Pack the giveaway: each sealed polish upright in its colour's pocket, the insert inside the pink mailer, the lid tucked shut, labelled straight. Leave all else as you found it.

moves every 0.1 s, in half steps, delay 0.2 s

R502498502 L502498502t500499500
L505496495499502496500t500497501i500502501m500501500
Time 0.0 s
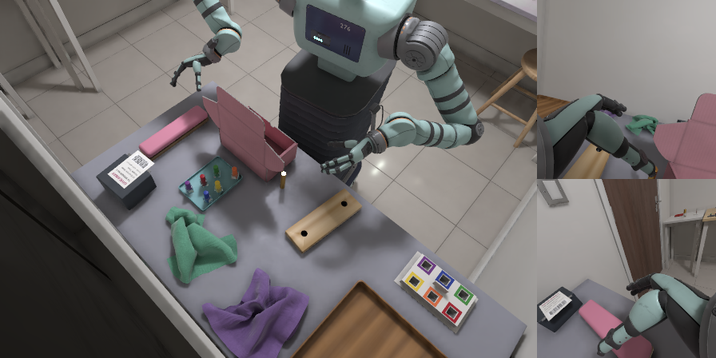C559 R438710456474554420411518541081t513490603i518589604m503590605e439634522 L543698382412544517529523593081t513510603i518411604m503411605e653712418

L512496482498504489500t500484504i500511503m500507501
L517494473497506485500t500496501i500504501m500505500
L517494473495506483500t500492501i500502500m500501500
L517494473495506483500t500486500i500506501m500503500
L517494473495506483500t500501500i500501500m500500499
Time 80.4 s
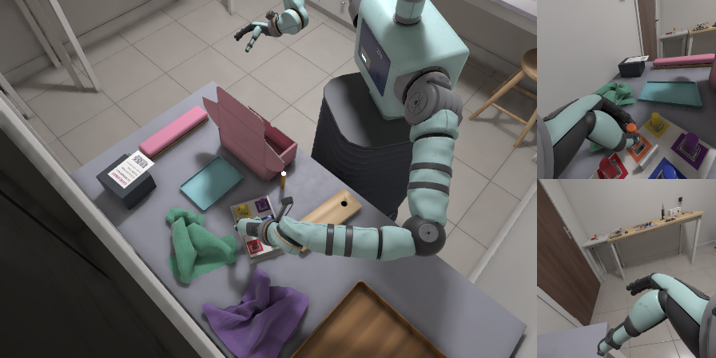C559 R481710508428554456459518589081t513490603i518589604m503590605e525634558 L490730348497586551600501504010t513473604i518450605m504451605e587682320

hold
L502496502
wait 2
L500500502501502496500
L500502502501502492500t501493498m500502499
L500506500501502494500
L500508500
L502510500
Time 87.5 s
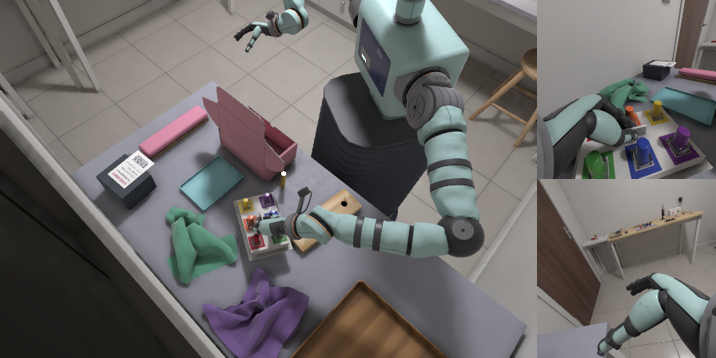C559 R480710508428554456459518590081t513490603i518589604m503590605e525634558 L500725347476579556592500539000t512467605i517456606m503454605e602671317

L524442480
L519452483
L512472492
hold
L502496500
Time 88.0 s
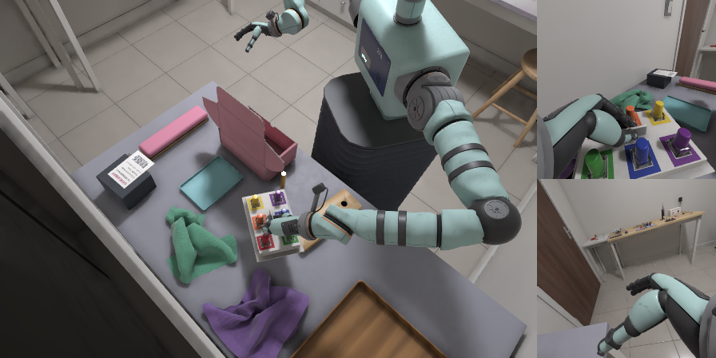C559 R481710508428554456459518589081t513490603i518589604m503590605e525634558 L507709341476579556592500539000t512467604i518456606m503454605e609651317

hold
hold
B496496507
B488488518
B480478531
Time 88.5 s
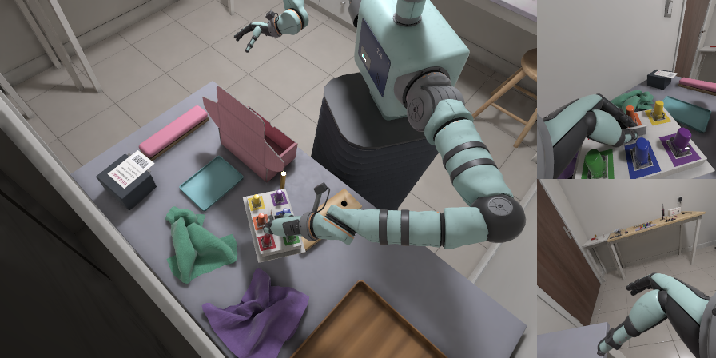C559 R481710508428554456459518590081t513490603i518589604m503590605e525634558 L507709341476579557592500539000t512467604i518456606m503454605e609651317

B473470542
B468464552
B463458560
Lt504486495 B460454565
B459452568
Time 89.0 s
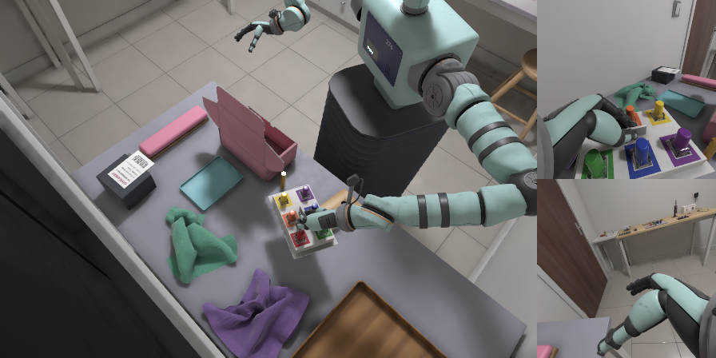C559 R482710508434554447448518584081t513490603i518589604m503590605e520634563 L530709345469579553586500550000t512467604i518456606m503454605e634650335

B459451569
B460453567
B463457561
B467462554
B472468545
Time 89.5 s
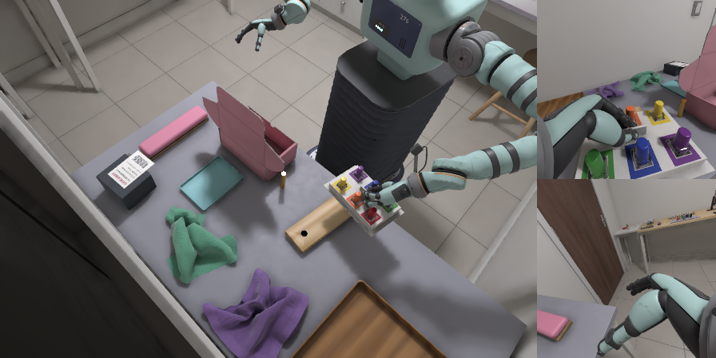C559 R485710508450554432428518567081t513490603i518589604m503590605e507634570 L573709362456579543571500571000t513467605i518456606m503454605e676652378

B478476535
B486485523
B494494510
hold
hold
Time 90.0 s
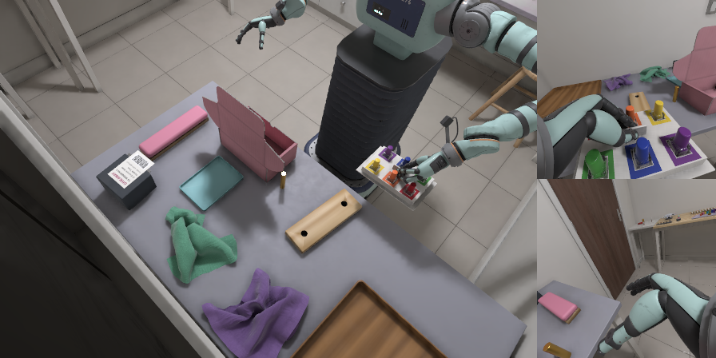C559 R487710508461553425419518555081t513490603i518589604m503590605e499634572 L597708379450579535559501581000t513467605i518456606m503454605e696652411

hold
L503492507
hold
hold
hold
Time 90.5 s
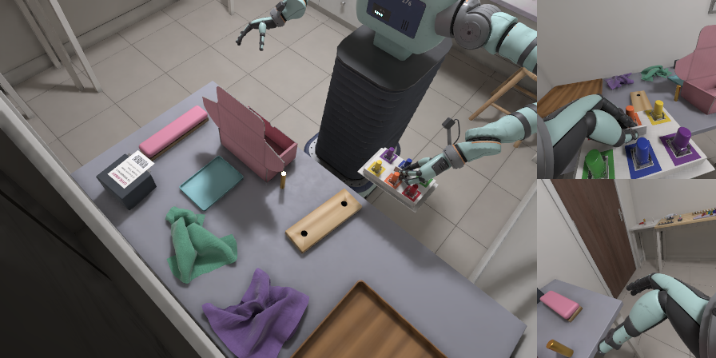C559 R487710507461554425419518555081t513490603i518589604m503590605e499634573 L597709378450579536559500581000t513467605i518456606m503454605e696651410

hold
hold
L479494512
L455494524
L433492530
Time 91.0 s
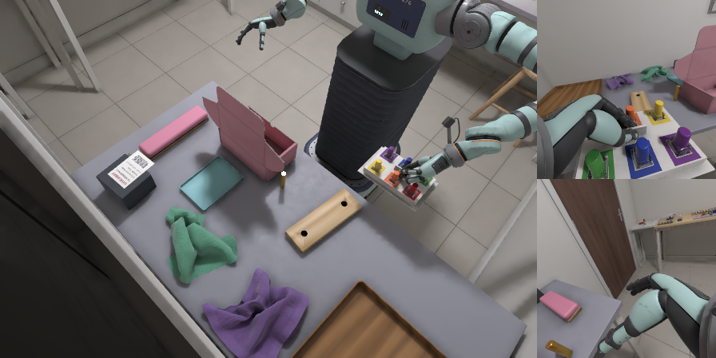C559 R487710507461554425419518555081t513490603i518589604m503590605e499634573 L596709378450579536559500581000t513467605i518456606m503454605e695652410

L420494534502500502500
L414494537
L413492539
L415492539
L415492539502500502500
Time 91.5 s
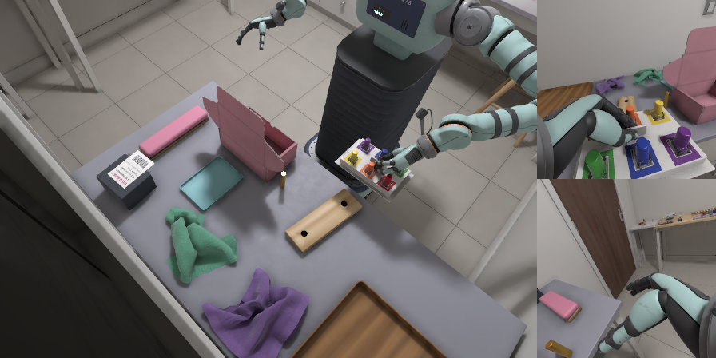C559 R487710507461554425419518555081t513490603i518589604m503590605e499634573 L576709386450578537559500581000t513467605i518456606m503454605e683669402

L415492539
L416492537502500502500
L416494537
L415494539
L415494539502498502500
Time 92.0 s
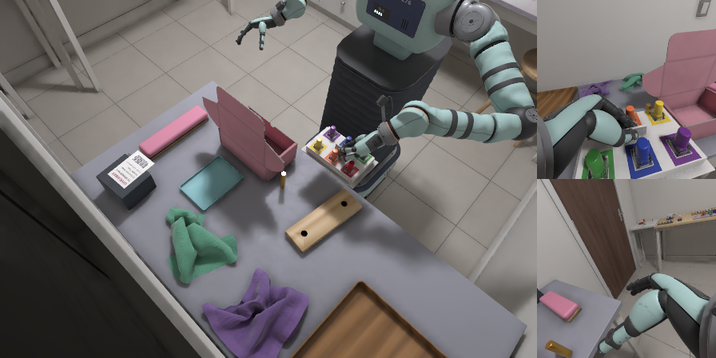C559 R487710507461554425419518555081t513490603i518589604m503590605e499634573 L554708395449577538559499581000t513467605i518456606m503454605e665680398

L418494537
L418496537
L417498539
L419502540502500502500
L423506540
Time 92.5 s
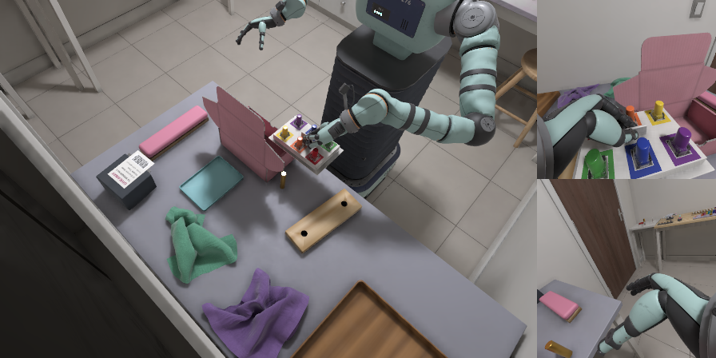C559 R487710508461554425419518555081t513490603i518589604m503590605e499634573 L527708406448577538558499581000t513467605i518456606m503454605e635688400

L432506536
L443506532
L452508530
L454510526
L457510524
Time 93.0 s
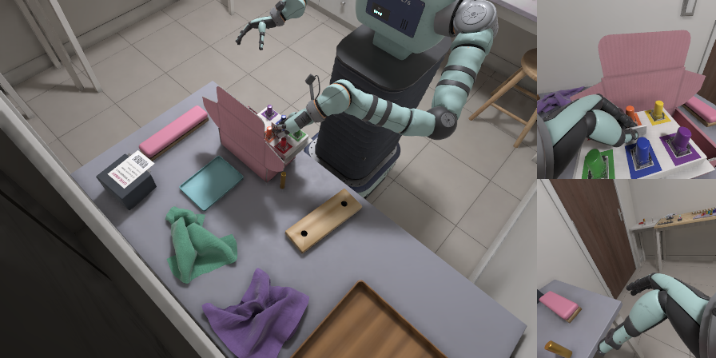C559 R487710508461554425419518555081t513490603i518589604m503590605e499634573 L509710416448576539559499581000t513467605i518456606m503454605e619690407

L463508524
L481502515
hold
L504496499
hold
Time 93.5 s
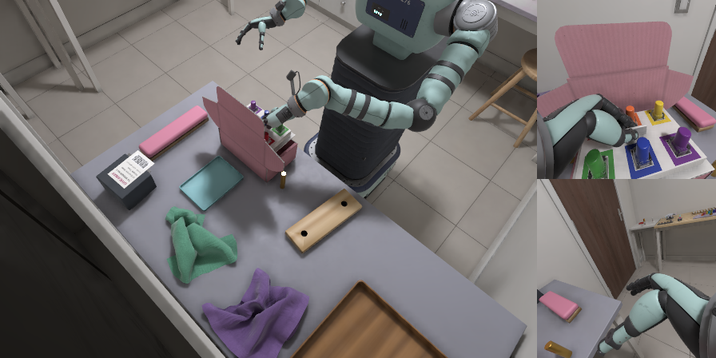C559 R487710508461554425419518555081t513490603i518589604m503590605e499634573 L498713422448576539558499581000t513467605i518456606m503454605e608690413

hold
L499502494
L494510487
L496514489
L501518494
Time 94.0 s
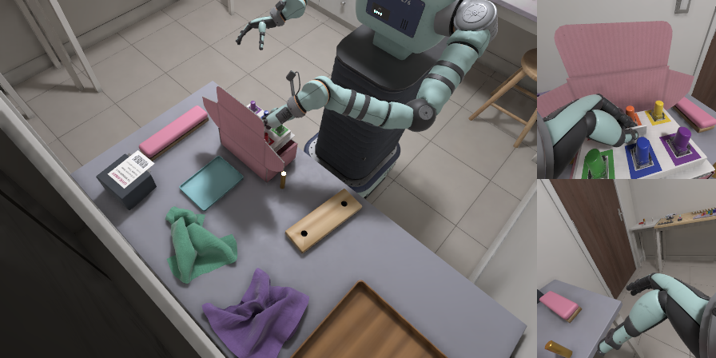C559 R487710508461554425419518555081t513490603i518589604m503590605e499634573 L498713421448576538558499581000t513467605i518456606m503454605e608691413

L504520499
L504522499
L504528501
L504538501e501510506
L502544500
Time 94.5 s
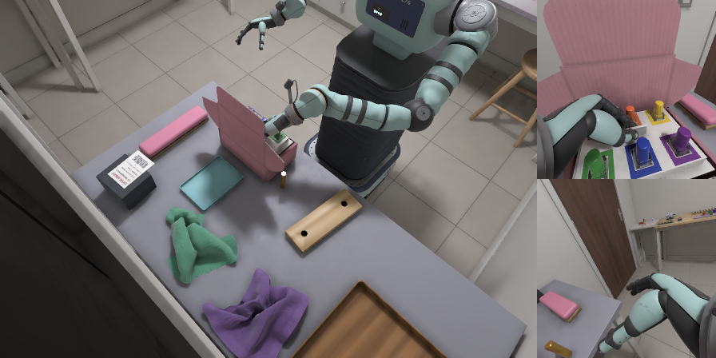C559 R487710508461554425419518555081t513490603i518589604m503590605e499634573 L497720419448576539558499581000t513467605i518456606m503454605e608693415

L502546500
L504544501
L504538499
L504526501t504485494i498511495
L504518501t503488496i499508497m500503499
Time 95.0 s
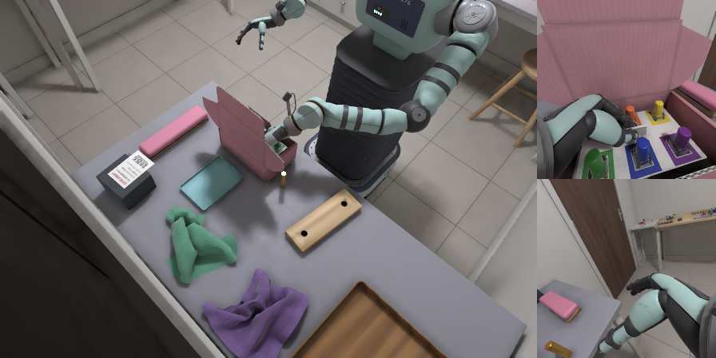C559 R487710508461554425419518555081t513490603i518589604m503590605e499634573 L496734420448576539558499581000t513467605i518456606m503454605e608698418

L504508501t501496499i500503499m500501500
Lt500501500i501500500m500499500
Lt500501500i500499500m500499500
Lt500502500i500498500m500498500
Lt500502500i500498500m500497500
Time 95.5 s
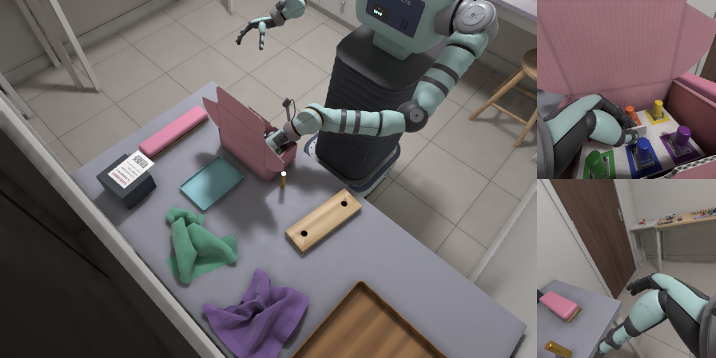C559 R487710508461554425419518555081t513490603i518589604m503590605e499634573 L497738420448576539558499581002t512469605i518455606m503453605e608699419

Lt500505500i500493500m500494500
Lt500504500m500496500
Li500495499
hold
Lt501500500
